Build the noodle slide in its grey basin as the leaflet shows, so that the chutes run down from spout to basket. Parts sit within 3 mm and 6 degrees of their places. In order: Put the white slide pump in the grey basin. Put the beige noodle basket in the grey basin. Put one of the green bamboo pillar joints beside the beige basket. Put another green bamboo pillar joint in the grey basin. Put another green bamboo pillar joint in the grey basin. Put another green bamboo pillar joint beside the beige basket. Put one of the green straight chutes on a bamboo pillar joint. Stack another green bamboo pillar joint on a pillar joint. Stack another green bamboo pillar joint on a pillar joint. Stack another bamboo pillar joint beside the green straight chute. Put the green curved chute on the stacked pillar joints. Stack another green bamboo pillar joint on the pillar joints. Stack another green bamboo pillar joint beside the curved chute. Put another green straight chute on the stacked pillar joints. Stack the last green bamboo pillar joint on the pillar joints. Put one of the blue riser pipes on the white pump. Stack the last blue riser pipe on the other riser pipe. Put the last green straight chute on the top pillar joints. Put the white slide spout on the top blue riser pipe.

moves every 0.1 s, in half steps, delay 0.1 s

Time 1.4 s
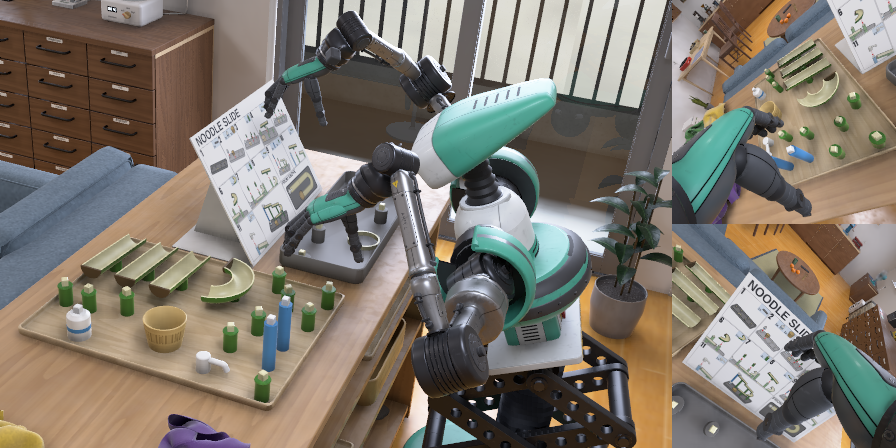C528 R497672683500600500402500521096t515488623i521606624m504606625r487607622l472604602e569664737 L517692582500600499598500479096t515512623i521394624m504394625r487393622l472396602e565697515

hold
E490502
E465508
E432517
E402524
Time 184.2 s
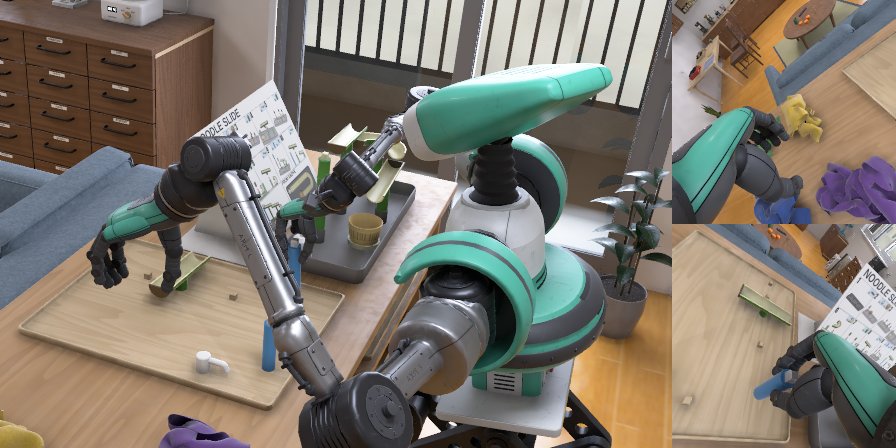C528 R503706608500600500418500557016t514528624i524558626m506559625r490540561l479540556e573656668 L457651485500600500595500468050t515486624i521421626m504420625r488420622l473418609e524657430

R508476611l500501498
R509478614
R509480614501500498500r500501498l500501498
R507476613
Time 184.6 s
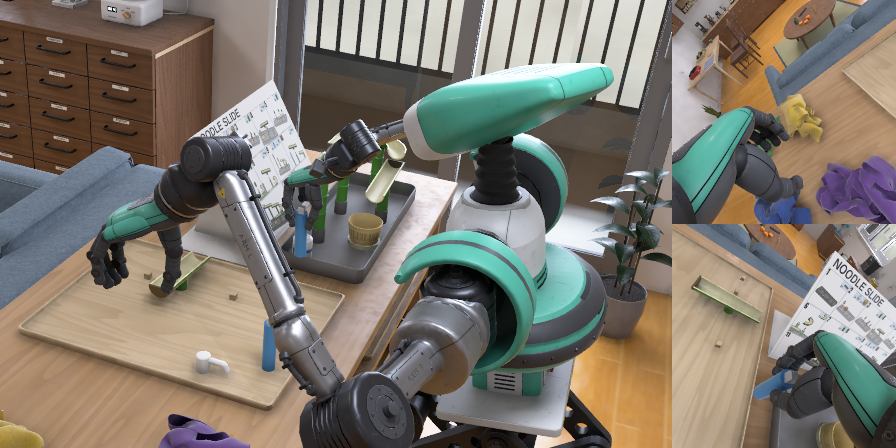C528 R505701632500600500418500557016t514528624i524558626m507559625r490540559l478541553e595658672 L457651485500600500595500468050t515486624i521421626m504420625r488420622l473418609e524657430

R507478605
R506482588502498501500r499501499l500501498
R504488563
R502492530
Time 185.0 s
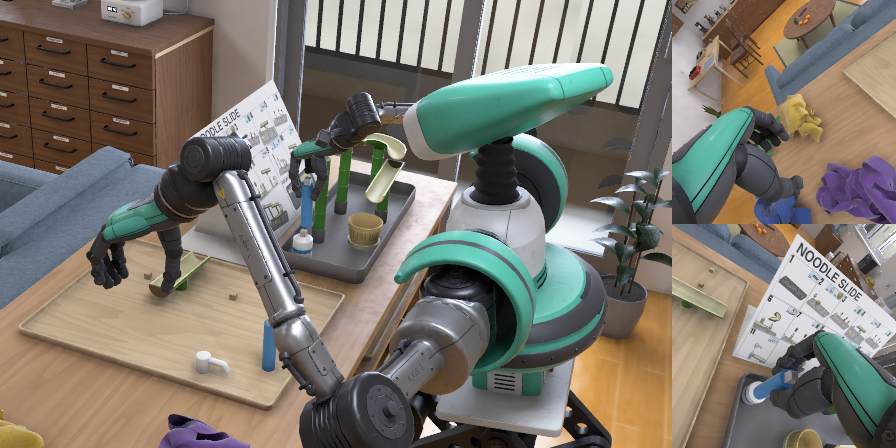C528 R507697652500600500417500556016t514528624i524558626m507559625r490541557l478542551e607659671 L457651485500600500595500468050t515486624i521421626m504420625r488420622l473418609e524657430

Rt504519495i497488496m499493497r500501499
R500498500t504517495i498489496m499494497
Rt504515496i498490497m499495498r500502499
R500506500499502502500t503515496
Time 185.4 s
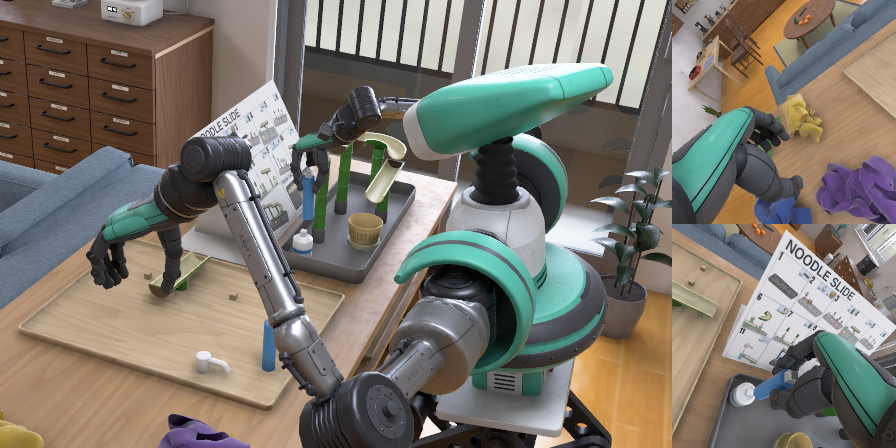C528 R507697654500600500417500556016t515528625i525558626m506559625r490542556l478542551e607659671 L457651485500600500595500468050t515486624i521421626m504420625r488420622l473418609e524657430

R497524501493508503500
R494540501491510506500
R496542502494508506500
R499538502496504502500
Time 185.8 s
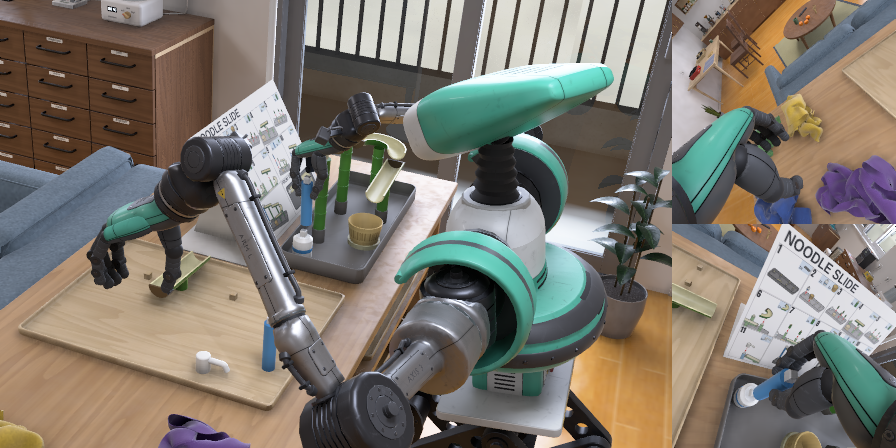C528 R506701654498600497419500559016t515528625i525559627m506559625r490543556l478542550e608660671 L457651485500600500595500468050t515486624i521421626m504420625r488420622l473418609e524657430

R500532500
R500524500
R501514498
Rt502517496i497488496m500495498
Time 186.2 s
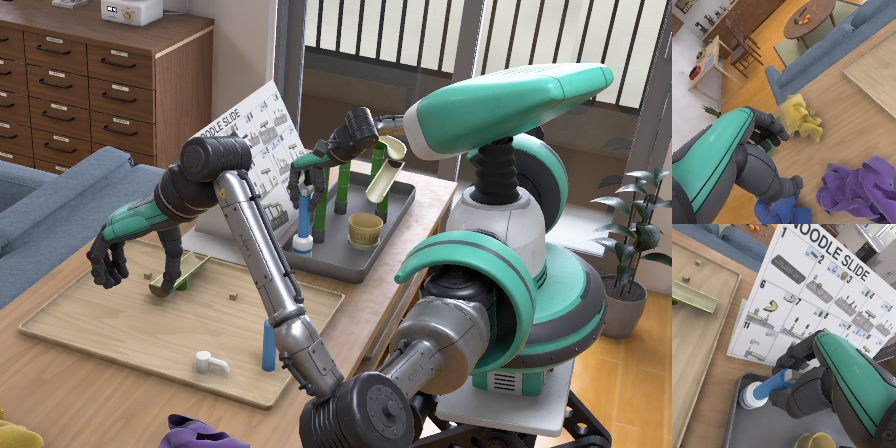C528 R505708654496600495421500561016t515528625i525559627m506559625r490543556l478542550e609661671 L457651485500600500595500468050t515486624i521421626m504420625r488420622l473418609e524657430

Rt502519494i497487495m500494497
Rt503521494i497486495m500493497
Rt502513497i498492498m500496499
R500508500t501502500i500499500m500499500
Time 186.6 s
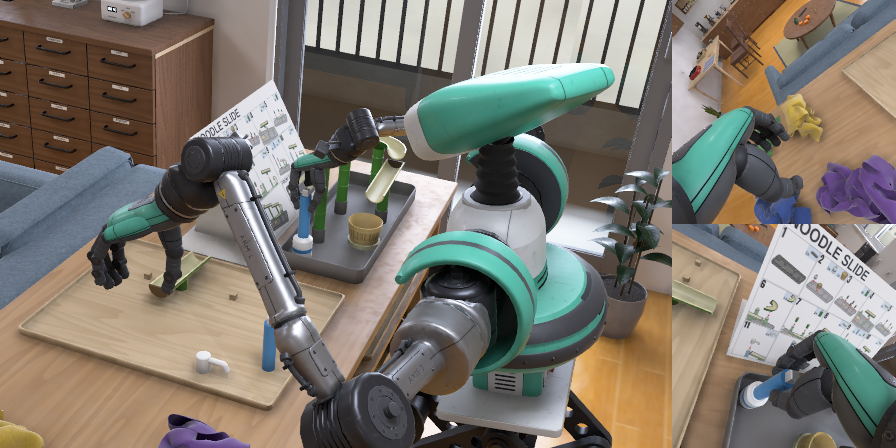C528 R506708654496600495421500561016t515528625i524558627m506559625r490543556l478542550e609661671 L457651485500600500595500468050t515486624i521421626m504420625r488420622l473418609e524657430

R500506500t500499500i500501500m500501500
Rt500499500i500502500m500502500
Rt500499500i500502500m500503500
R500498500t500498500i500503500m500503500
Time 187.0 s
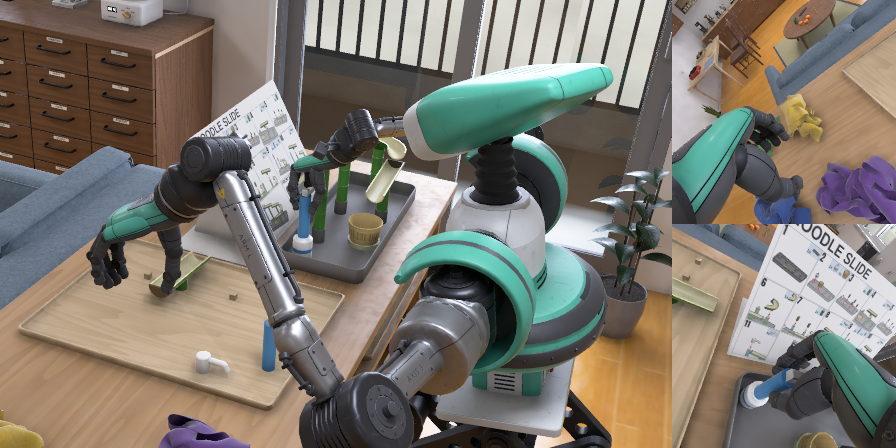C528 R505709654496600495421500561020t515526625i525560627m506560625r490543556l478542550e608661671 L457651485500600500595500468050t515486624i521421626m504420625r488420622l473418609e524657430

Rt500493499i499509499m500508500r500498502l500498502
R500496500t500489500i499515499m500513501r500499504l500499503
R500488500t500486500i499518499m500517501r500498507l501498506
R500464500t500491500l501499503
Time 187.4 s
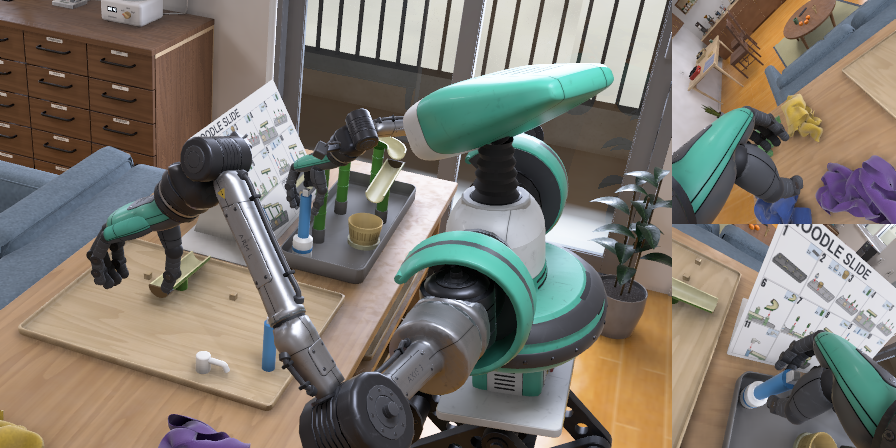C528 R506707654497600495421500561044t515515625i524575626m506574626r490542560l478541554e608661671 L457651485500600500595500468050t515486624i521421626m504420625r488420622l473418609e524657430

R500442493t500497500r500500504l501498503
R498428470500498500500r500500502l501499503
R494436443500496500500r500500502
R490472417501492498500r500500502l500500502e446486505
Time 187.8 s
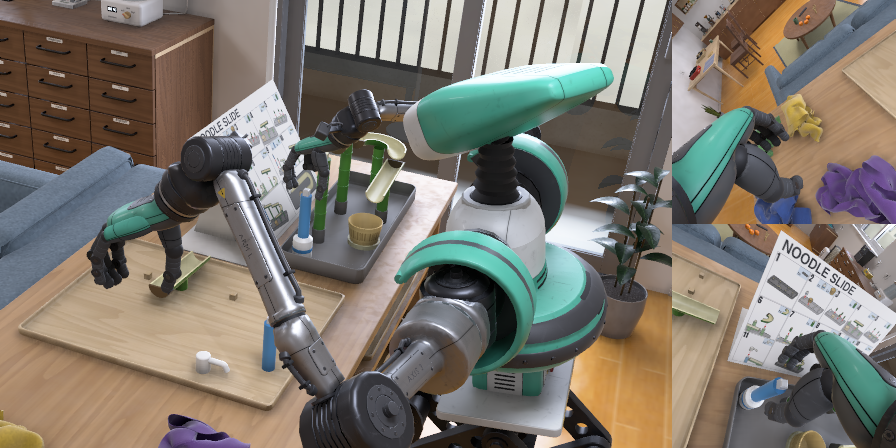C528 R505694648496600495420500560054t515512625i523581626m506581626r490541564l479539558e605659671 L457651485500600500595500468050t515486624i521421626m504420625r488420622l473418609e524657430

R488506399501490498500r500500502e440486504
R488518391501488498500i500499500r500499501l500500501
R488520391501488498500r500499501
R488522391501490498500
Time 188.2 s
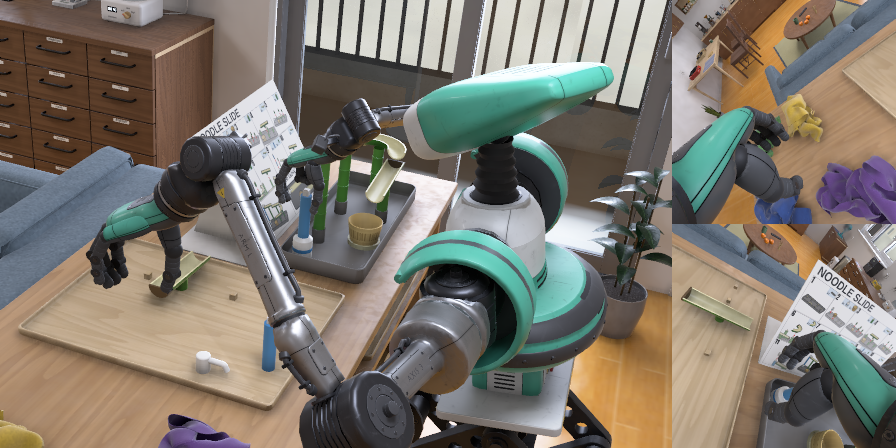C528 R503697626498600497415500553053t515512625i523581626m506581626r490540566l479539559e590657672 L457651485500600500595500468050t515486624i521421626m504420625r488420622l473418609e525657430

R486522390501490498500e403490484
R487522389501490498500e400488477
R489520390500490500500e397492463
R488520391500488500500e398498454
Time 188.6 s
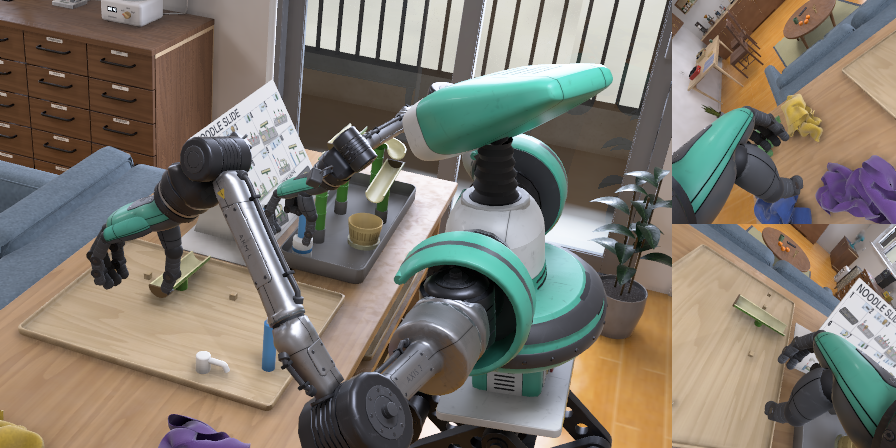C528 R500702603499600498412500547053t515512625i523581626m506581626r490540566l479539559e568655666 L457651485500600500595500468050t515486624i521421626m504420625r488420622l473418609e524657430

R490520392501488498500e399500446
R490522392501490498500e402502435
R488520391500490500500e409502428
R489520390500490500500e414508419
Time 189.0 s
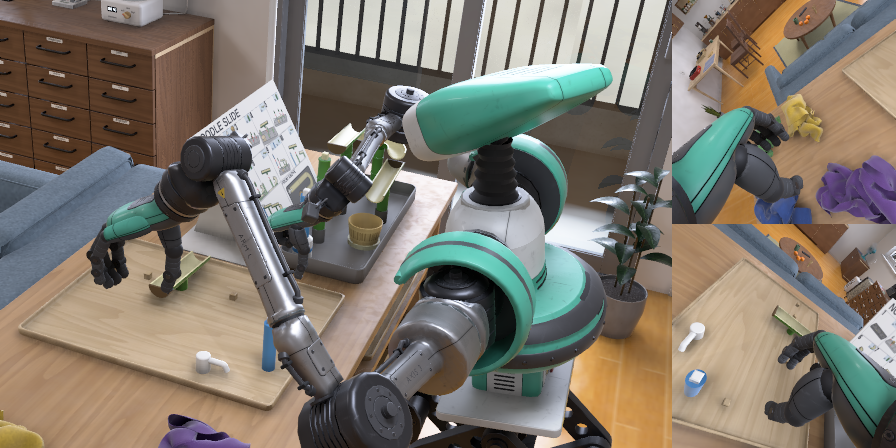C528 R498706583500600499409500541053t515512625i523581626m506581626r490540566l479539559e551655657 L457651485500600500595500468050t515486624i521421626m504420625r488420622l473418609e524657430

R491520398500490500500e428508421
R493516416500490500500
R495510442
R497504472
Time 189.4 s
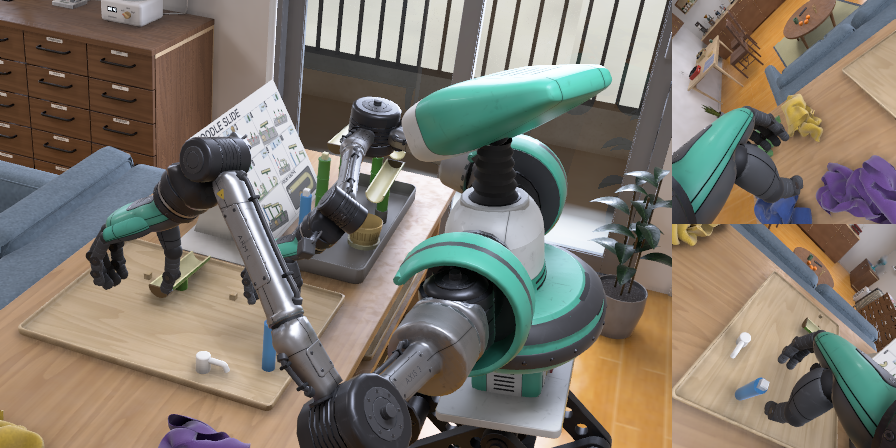C528 R496709563500600500406500534053t515512625i523581626m506581626r490540566l479539559e536656641 L457651485500600500595500468050t515486624i521421626m504420625r488420622l473418609e524658430

R500500493
R502500501500498500500
hold
hold
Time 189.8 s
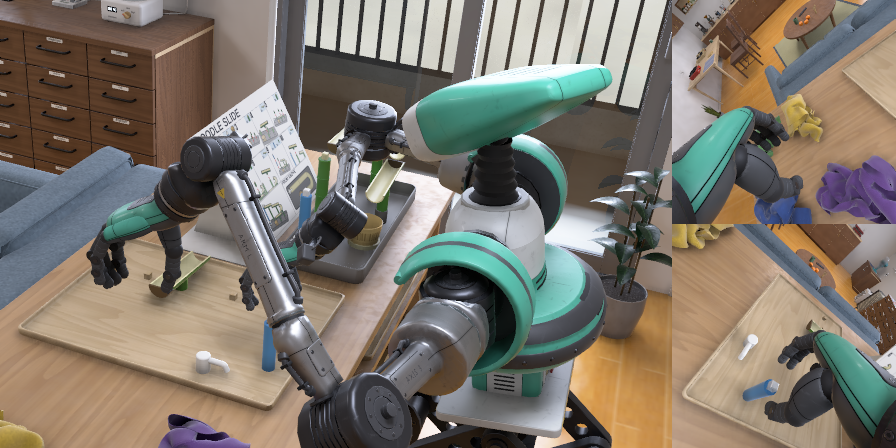C528 R496710561500600500406500533053t515512625i523581626m506581626r490540566l479539559e533657638 L457651485500600500595500468050t515486624i521421626m504420625r488420622l473418609e524658430

R501514503500498500500t500504500i500496500m501495500
R504530505502496501500t500505500i500495500m501494500
R504546505502496501500i500495500
R502552504t500505500i500494500m500494500
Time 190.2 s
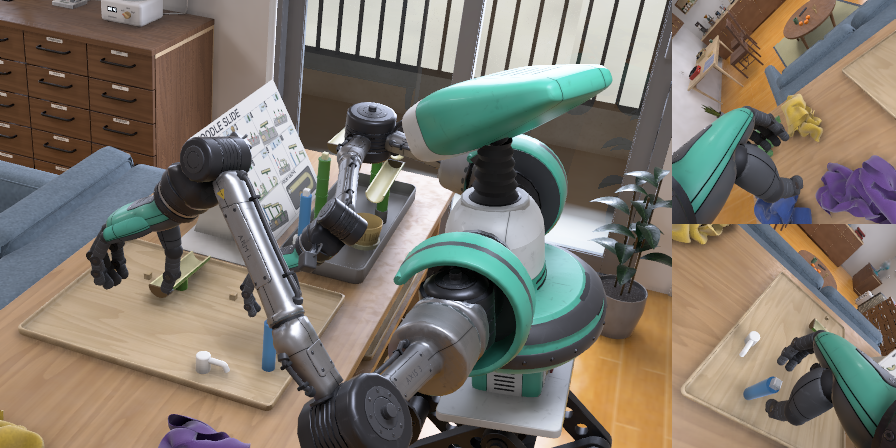C528 R496716562500600501405500531044t515516625i523576626m507575626r490540566l479539559e534659638 L457651485500600500595500468050t515486624i521421626m504420625r488420622l473418609e524658430

R500546500t500505500i500494500m500494500e500516500
R500536500i500494500m500494500e499510497
R501520498t500505500i500494500m500494500
Rt500505500i500494500m500494500
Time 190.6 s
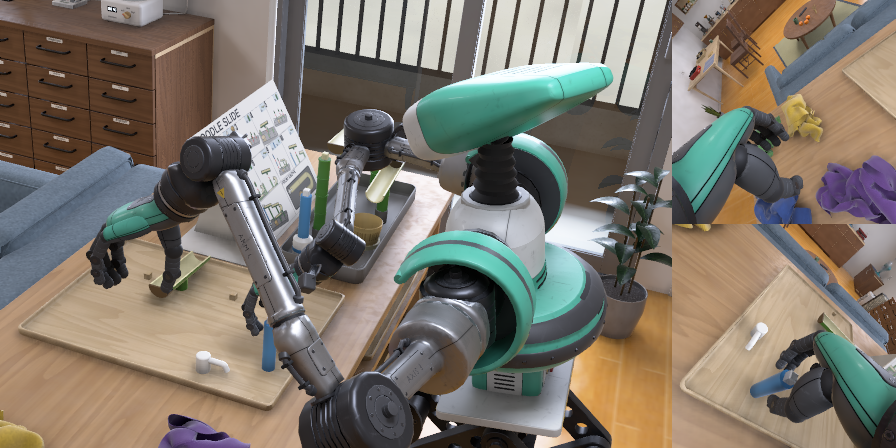C528 R496723562500600501405500531034t515521625i523570626m507569626r490540566l479539559e534662638 L457651485500600500595500468050t515486624i521421626m504420625r488420622l473418609e524657430

Rt500506500i500494500m500494500
Rt500506500i500494500m500494500
Rt500506500i500494500m500494500
Rt500506500i500494500m500494500
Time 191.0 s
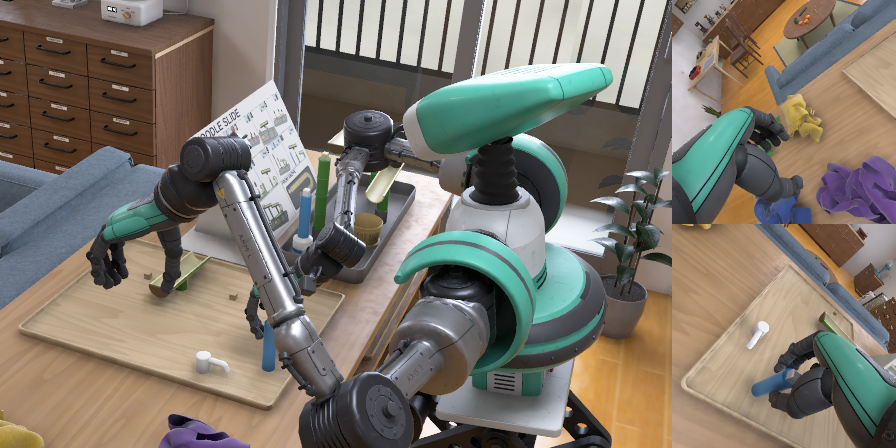C528 R496724562500600501405500531019t515527625i524562626m507561626r490540566l479539559e534662638 L457651485500600500595500468050t515486624i521421626m504420625r488420622l473418609e524657430

R501486503t500504499i500497499m500497499
R501458503t501512497i499495498m499495497r500500498l500501499
R503436517t502519493i499492496m499493495r500500497l501500497
R505430547t502521493i498491497m499492496
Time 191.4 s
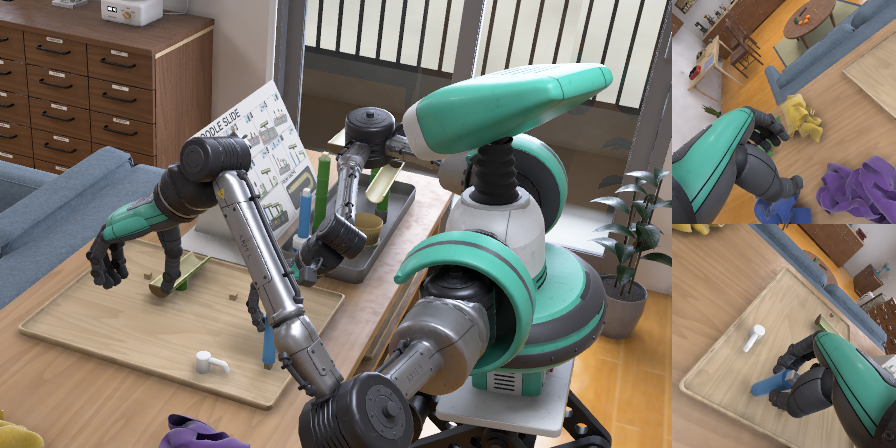C528 R496718563500600501405500531017t515528625i524561626m506560626r490540565l479539559e534661639 L457651485500600500595500468050t515486624i521421626m504420625r488420622l473418609e524657430

R508436579t502521493i498489496m500490496r500500497l501500497e558466572
R510444598t501520494r500500497e576470581
R511452603t501519494l500500498e589478580
R513456604r500500497l500500498
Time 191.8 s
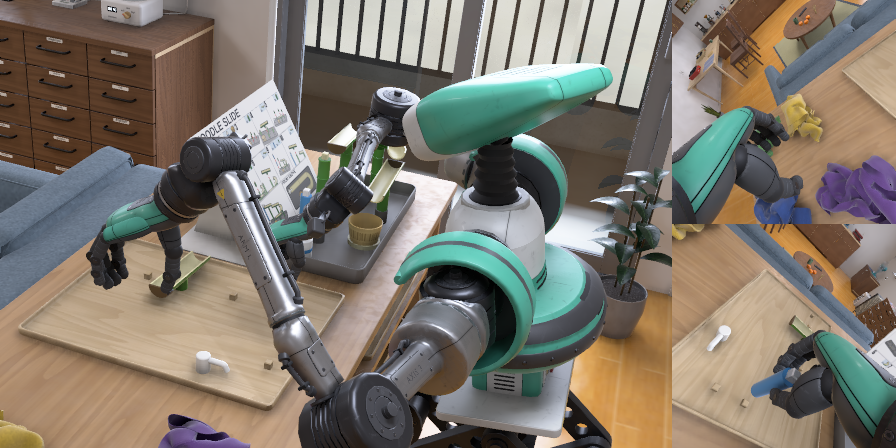C528 R498704582500600500405500531016t515529624i524561625m507560626r490540561l479539555e550654656 L457651485500600500595500468050t515486624i521421626m504420625r488420622l473418609e524657430

R512456601
R512456601r500501497l500501498
R511454603
R513456604500502500500
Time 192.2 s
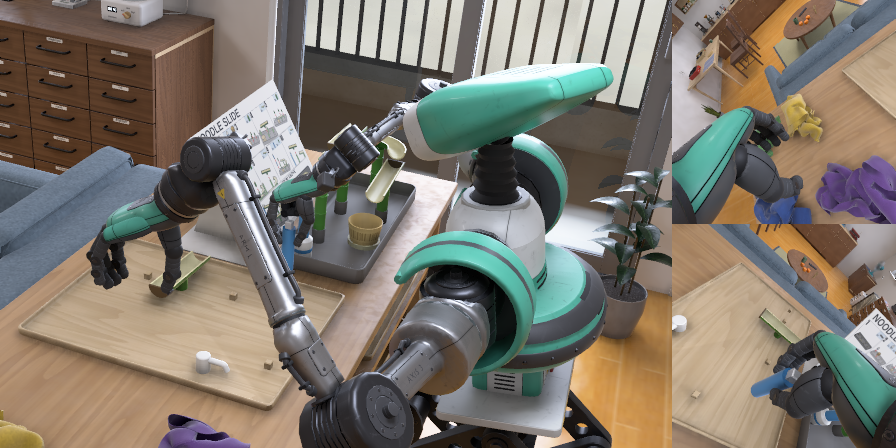C528 R501694604500600500405500531016t515529624i524561625m507560626r490541558l479540553e573653668 L457651485500600500595500468050t515486624i521421626m504420625r488420622l473418609e524657430

R513456604r500501498l500501499
R513456604
R511456603
R511456603r499501499l500501499
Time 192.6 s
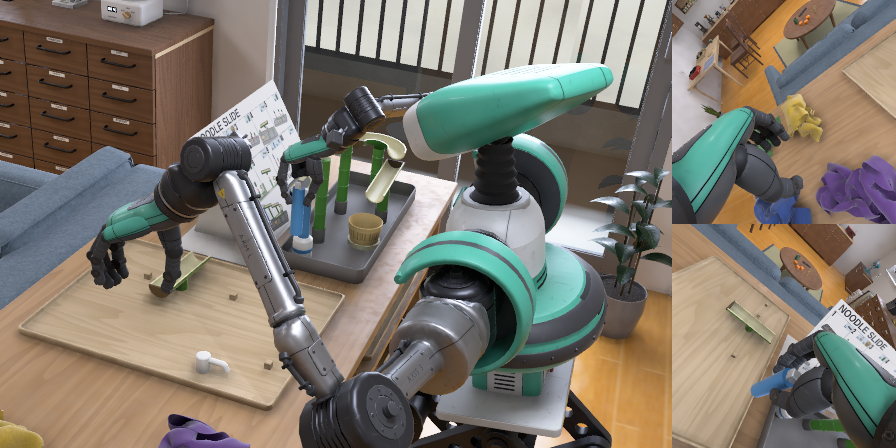C528 R503686623500600499405500532016t515529624i524561625m507560626r490541557l478541552e588654671 L457651485500600500595500468050t515486624i521421626m504420625r488420622l473418609e524657430

R511456603503502499500
R513456604
R511460596
R510466579
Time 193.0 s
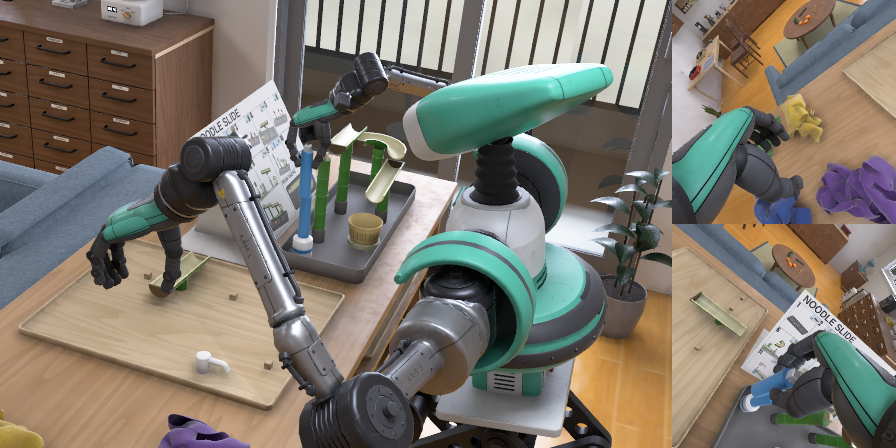C528 R506676648500600500405500532016t515529624i524561625m507560626r490542556l478542551e604656671 L457651485500600500595500468050t515486624i521421626m504420625r488420622l473418609e524657430

R508476553
R502488526
hold
hold
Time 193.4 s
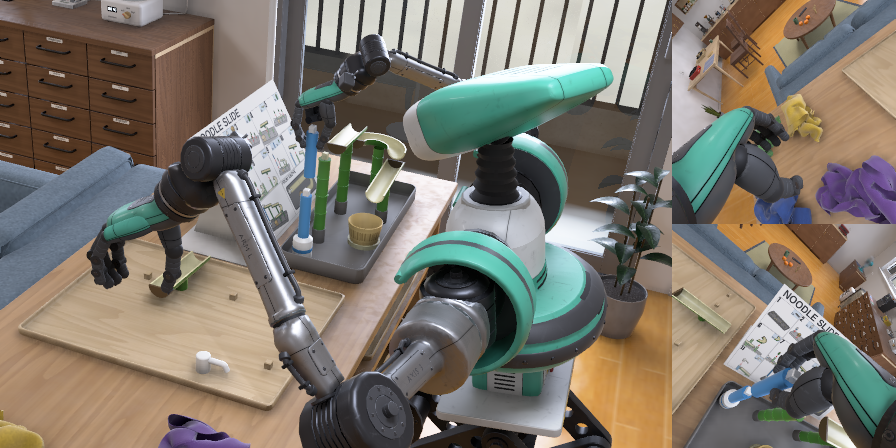C528 R506673655500600500405500532016t515529624i524561625m507560626r490542556l478542551e606656671 L457651485500600500595500468050t515486624i521421626m504420625r488420622l473418609e524657430

hold
hold
R501520498502496501500
R499538497502494501500
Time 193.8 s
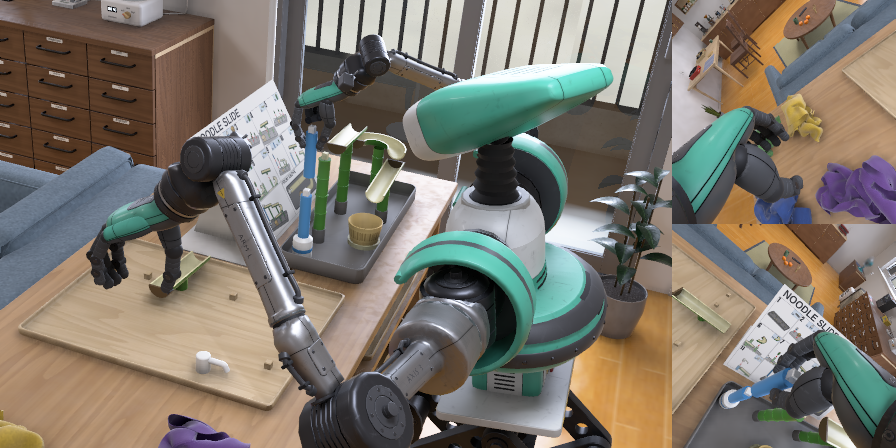C528 R506675655500600501405499531016t515529624i524561625m507560626r490542556l478542551e606656671 L457651485500600500595500468050t515486624i521421626m504420625r488420622l473418609e524657430

R497542498502494501500
R498536499
R500530500
R500526500
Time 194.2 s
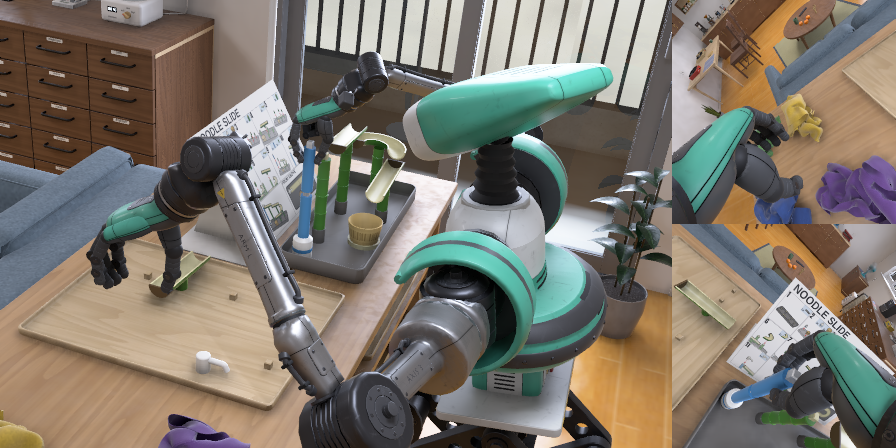C528 R506682654499600501404499529016t515529624i524561625m507560626r490542556l478542551e608658671 L457651485500600500595500468050t515486624i521421626m504420625r488420622l473418609e524657430

R500514500
hold
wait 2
Rt501510498i499494499m499495498
R500502500t501500500i500499500m500499500
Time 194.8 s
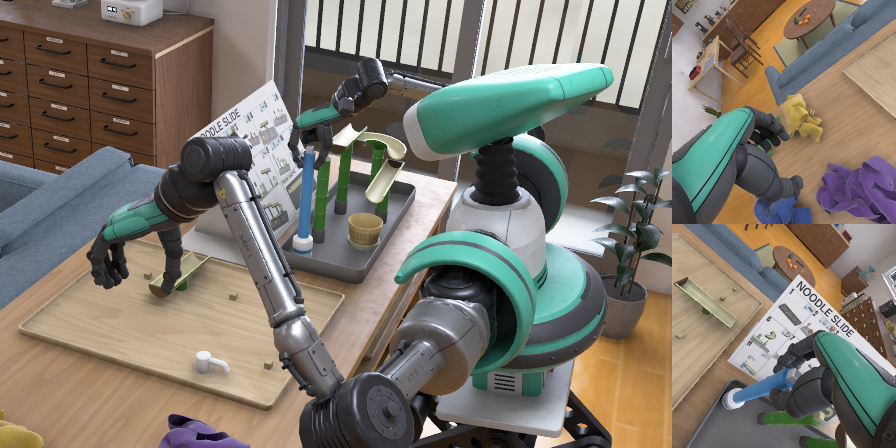C528 R506684654499600502404498529016t515529624i524561626m507560626r490542556l478542551e609658671 L457651485500600500595500468050t515486624i521421626m504420625r488420622l473418609e524657430

Rt500499500i500501500m500501500
Rt500499500i500502500m500502500
R502500501t500499500i500503500m500503500
Rt500498500i500503500m500503500
Rt500492500i500509500m500511500r500500503l500499503
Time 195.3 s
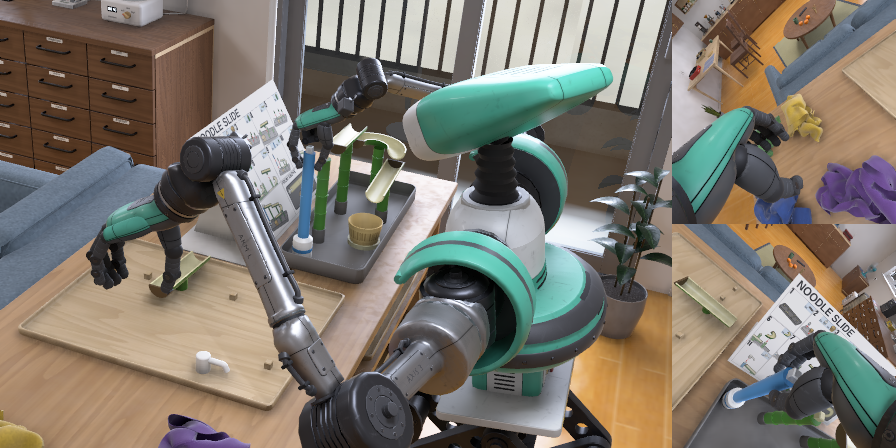C528 R506684654499600501404499529021t515527625i524564626m507562626r490542556l478542551e609658671 L457651485500600500595500468050t515486624i521421626m504420625r488420622l473418609e524657430

R500492500t500488500i500513500m500515500r500499504
R500472500t500484500i500517500m500518500r500498508l501498506
R497450498t500483500i500517500m500517500l501499503
R478444486t500489499m500512499l500500503e459480504 Le498500499
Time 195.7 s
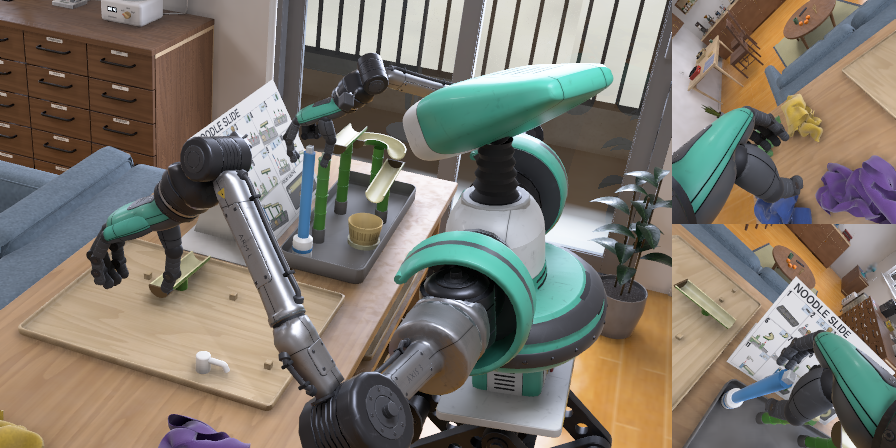C528 R506679654499600501404499529057t515510625i524582626m507582626r490540563l478540556e608657671 L457651485500600500595500468050t515486624i521421626m504420625r488420622l473418609e524657430

R457456471504500498500r500500502l500500502e433476506
R437500461508502498500t500499500r500500502e421482503
R426546456509502497500e419490499
R423566454509502497500l501500501
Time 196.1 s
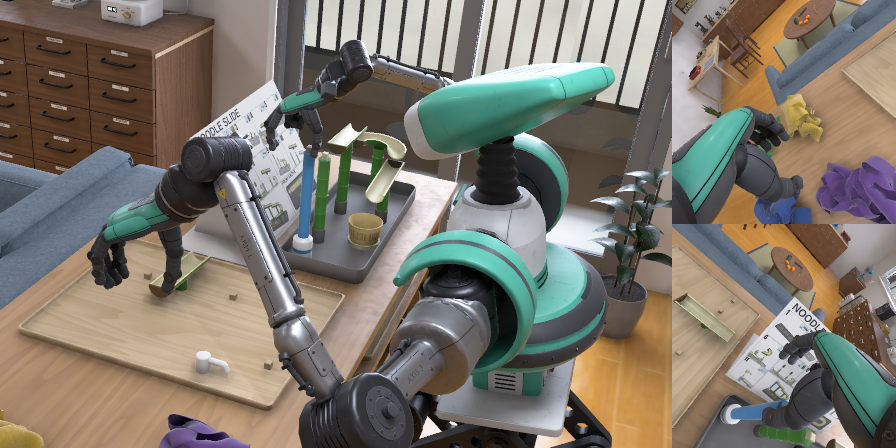C528 R494678647501600506405499530069t515505624i524588626m507589625r490540566l478540558e592653672 L457651485500600500595500468050t515486624i521421626m504420625r488420622l473418609e524658430

R423568454508502498500
R424570452508500498500
R424570452508500498500l500499501
R424570452508502498500
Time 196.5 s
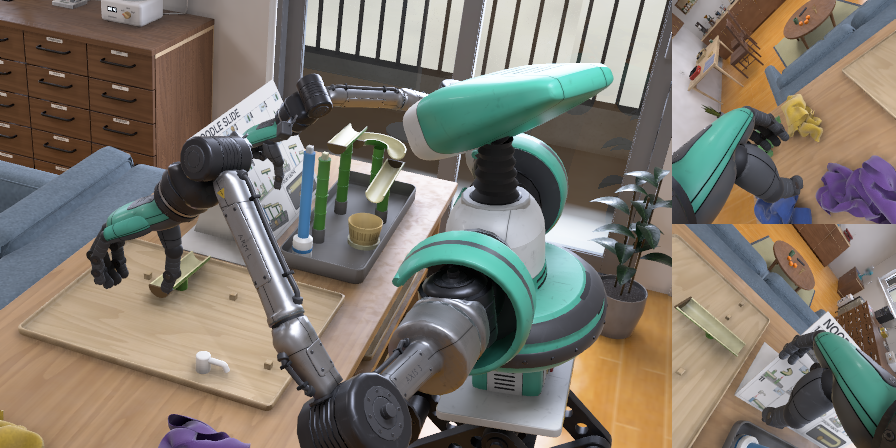C528 R478692638504599512405500530069t515505625i524588626m507589625r490540566l479540559e573655668 L457651485500600500595500468050t515486624i521421626m504420625r488420622l473418609e524658430

R424570452508502498500e412510463
R424570452508500498500e412512456
R423570454510500499500e414516448 Le503496499
R423570454510502499500
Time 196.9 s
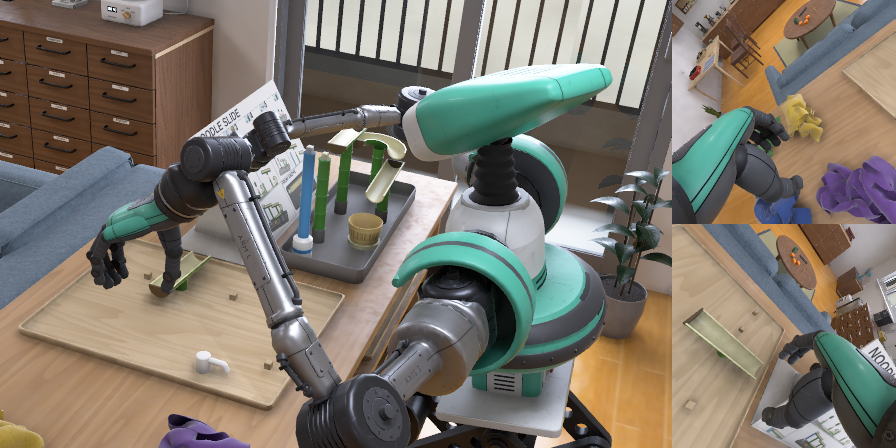C528 R463705629506598518405501531069t515505625i524588626m507589625r490540566l478539560e558656662 L457651485500600500595500468050t515486624i521421626m504420625r488420622l473418609e524658430

R427566454508502498500
R440562460507500497500
R450546470506500499500
R472526484
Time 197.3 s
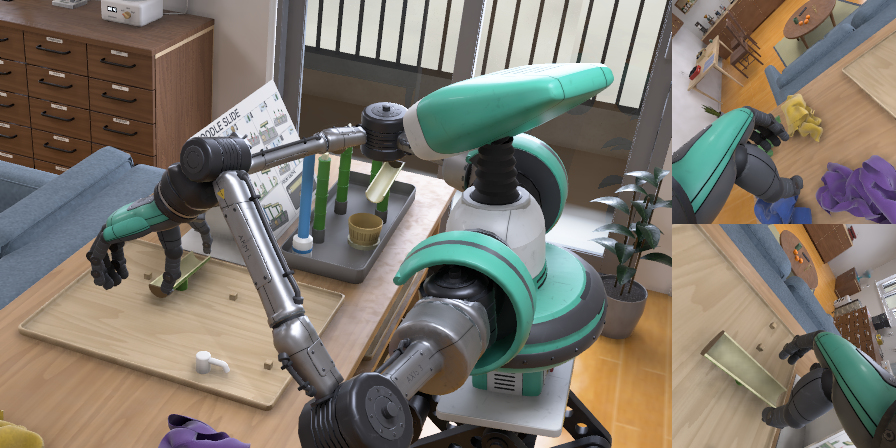C528 R449718621509597523405501532069t515505625i524588626m507589625r490540566l478539560e542661649 L457651485500600500595500468050t515486624i521421626m504420625r488420622l473418609e524657430

hold
R502500501501500503500
R502500501
hold
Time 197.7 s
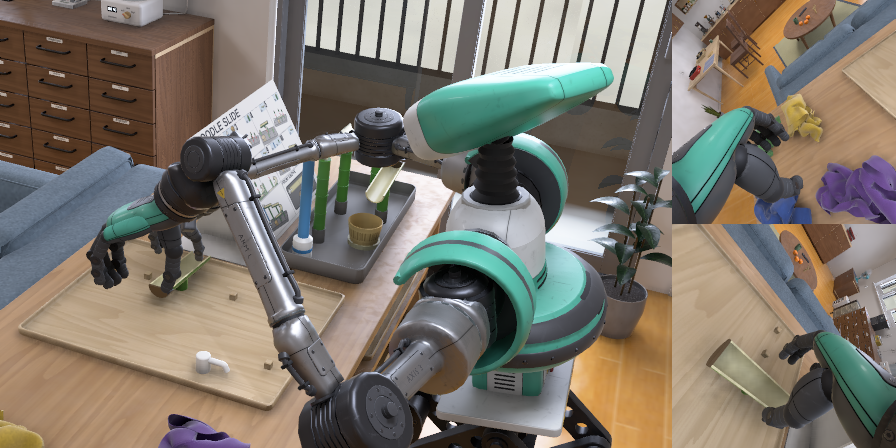C528 R447720619508597524405500532069t515505625i524588626m507589625r490540566l478539560e539663645 L457651485500600500595500468050t515486624i521421626m504420625r488420622l473418609e524657430

hold
hold
R502512501t500504500i500497500m500495501
R502526501
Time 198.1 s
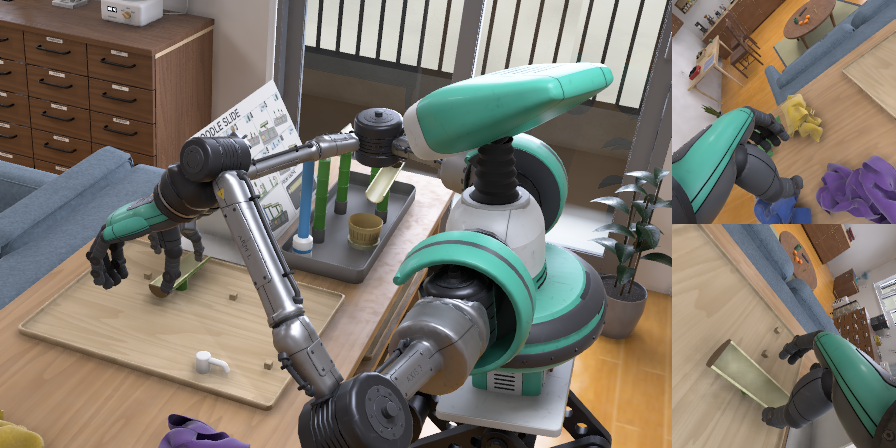C528 R447721619508597524405500532068t515505625i524588626m507589625r490540566l478539560e539663645 L457651485500600500595500468050t515486624i521421626m504420625r488420622l473418609e524657430

R502540501t500504500m500495500
R502544501t500504500i500497500m500495500
R502540501i500497500m500495500e497512498
R500530500t500504500m500495500e497506498
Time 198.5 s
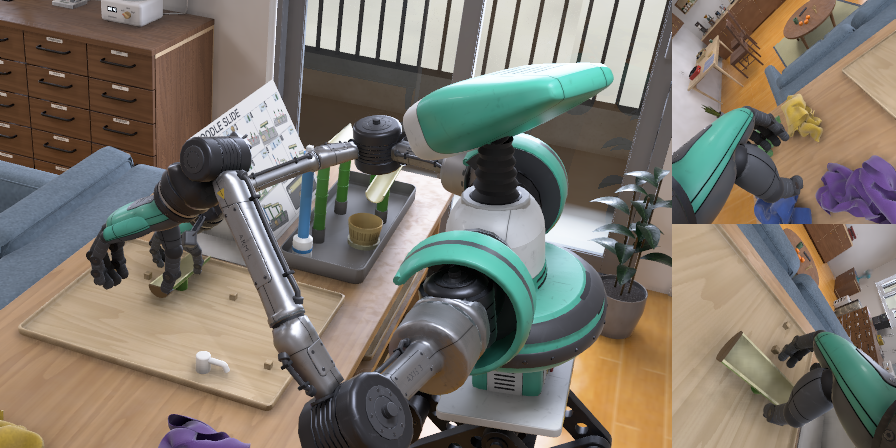C528 R447729620509597524405500532058t515510625i524584626m507582626r490540566l478539560e539667645 L457651485500600500595500468050t515486624i521421626m504420625r488420622l473418609e524657430

R500516500t500504500i500496500m500494500
Rt500504500i500496500m500494500
Rt500504500i500496500m500494500
Rt500504500i500494500m500494500
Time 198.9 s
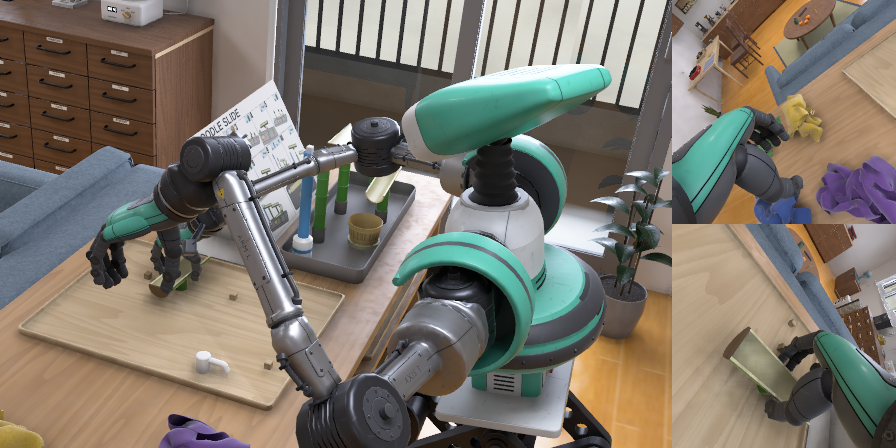C528 R447732620508597524405500532048t515514625i524580626m507575626r490540566l478539560e538668644 L457651485500600500595500468050t515486624i521421626m504420625r488420622l473418609e524658430

Rt500504500i500494500m500494500
Rt500504500i500493500m500494500
R500494500t499500500i500493500m500500499
R500468500i500493499
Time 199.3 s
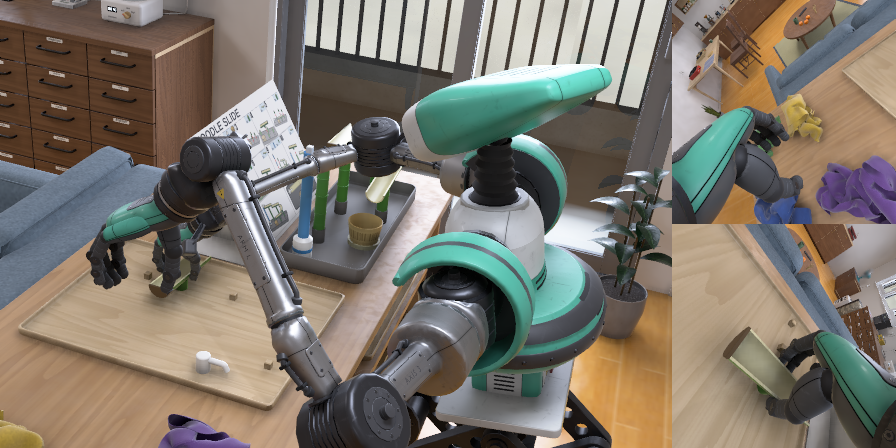C528 R447732620508597524405500532039t515517625i524571626m507570626r490540566l478539560e538668644 L457651485500600500595500468050t515486624i521421626m504420625r488420622l473418609e524658430

R500438500i500493499
R503410499i500493500
R502394501500502500500t501508499i499498500m499497500e504452505
R500386500t502520496i498494498m499492498r500500497l501501498e502448501
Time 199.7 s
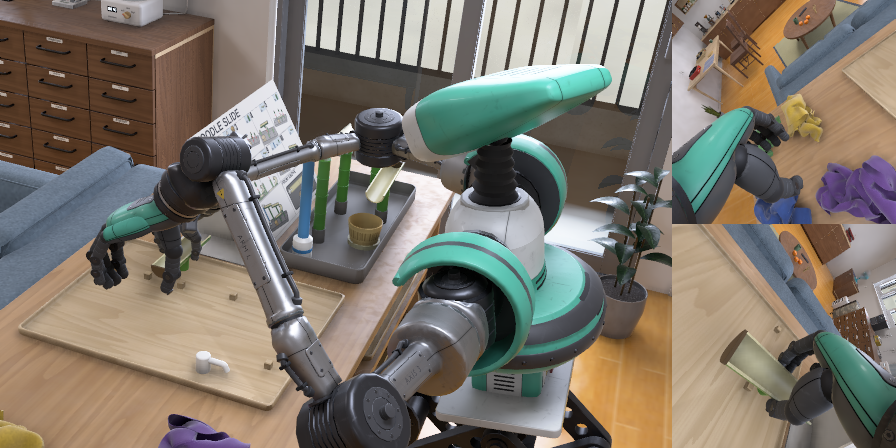C528 R447715620508597524406500533037t514516625i524566626m507571625r490540566l478539560e539660646 L457651485500600500595500468050t515486624i521421626m504420625r488420622l473418609e524658430

R500384500t503530492i498489496m499488496e502448497
R501386498t503529492i498486495m500487495r500500497l501500497
R500384500t502528492i498484495m500485495r500500497l501500497
R501390498
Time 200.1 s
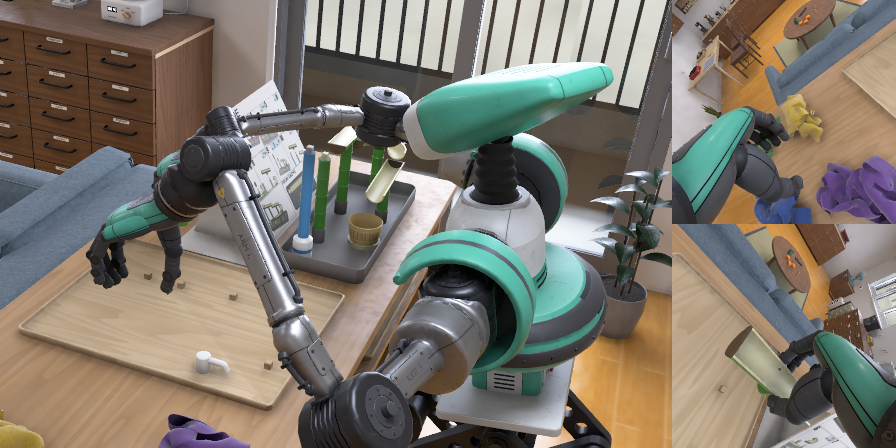C528 R447691620508597524406500533032t515521624i524567625m507570625r490540563l479539556e540650645 L457651485500600500595500468050t515486624i521421626m504420625r488420622l473418609e524657430

R502386501i498484495r500500497l500500498
R509388508r500500497l500500498e507448490
R519396518
R544420539r500501497l500501498
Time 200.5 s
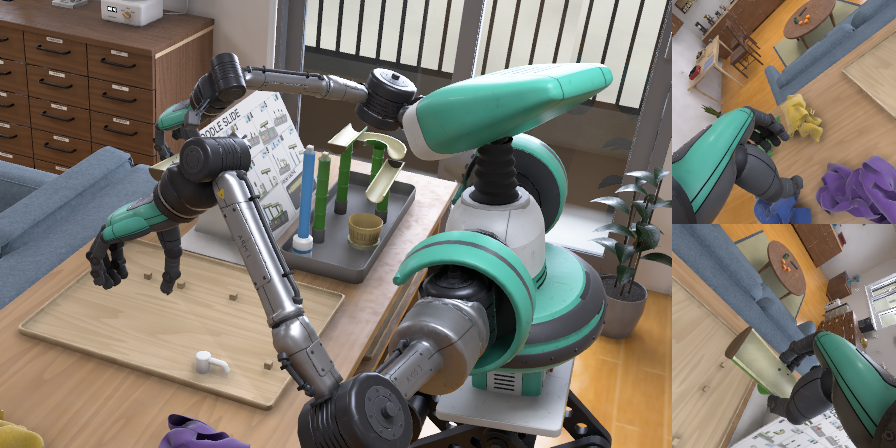C528 R448670621508597524406500533032t515521624i524567625m507570625r490540560l479540554e540643643 L457651485500600500595500468050t515486624i521421626m504420625r488420622l473418609e524657430

R567448558
R581478573
R586498576r500501499l500501498
R586506576e587512565
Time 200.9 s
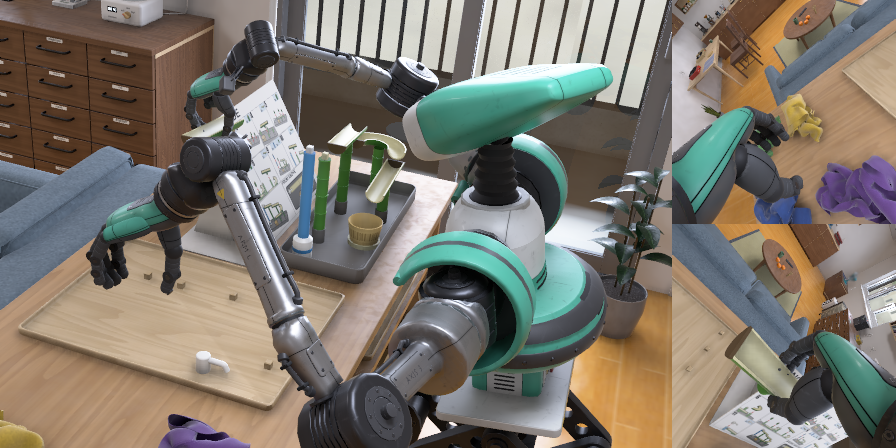C528 R465661635508597524406499533032t515521624i524567625m507570625r490541557l478541552e555641656 L457651485500600500595500468050t515486624i521421626m504420625r488420622l473418609e524658430

R585506575
R586506573r500501499
R587506574
R588508577
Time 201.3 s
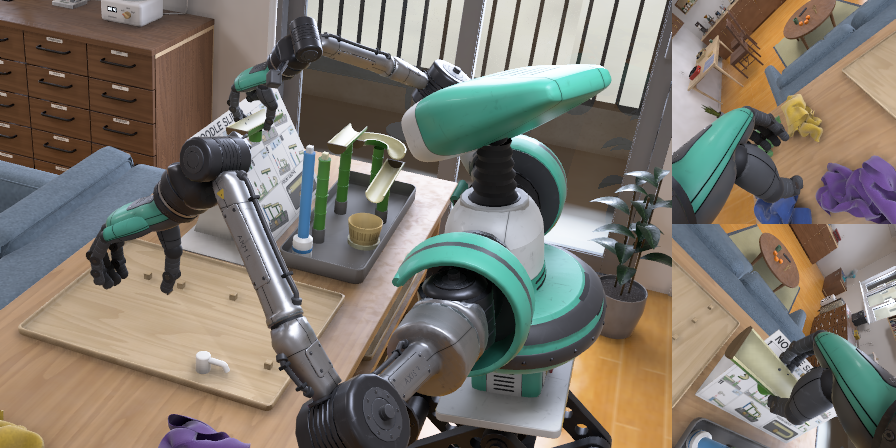C528 R483662651508597524406499533032t515521624i524567625m507570625r490542556l478541551e574645667 L457651485500600500595500468050t515486624i521421626m504420625r488420622l473418609e524658430

R586506576
R585506575
R585506575501500498500
R587506574
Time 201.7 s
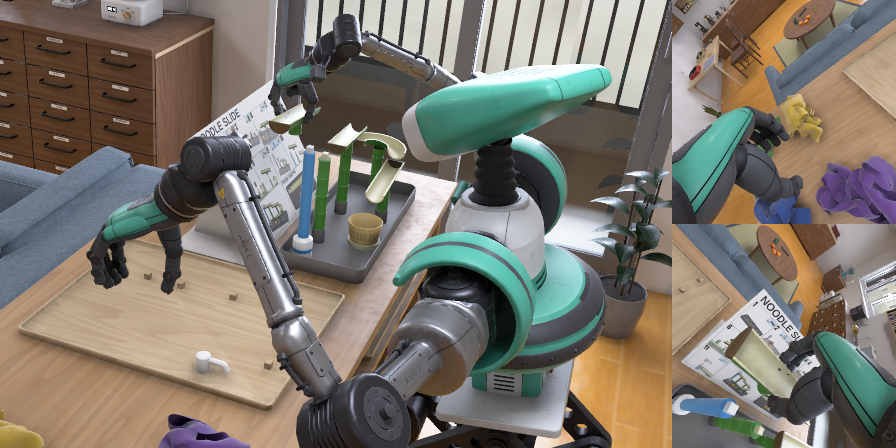C528 R499663665508597524406499533032t515521624i524567625m507570625r490542556l478541551e589650671 L457651485500600500595500468050t515486624i521421626m504420625r488420622l473418609e524658430

R584508570
R556526549
R527544525
R509534508
